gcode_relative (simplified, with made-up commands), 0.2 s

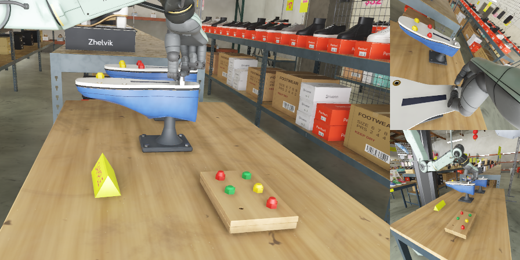R 210 535 160, 0 0 -100, -57 82 0, 8, tips 22 37 128, 24 76 130, 8 52 89, -13 48 79. Base. Camera 932 64 297, -77 56 -29, 57 82 6

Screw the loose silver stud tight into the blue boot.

G4 P0
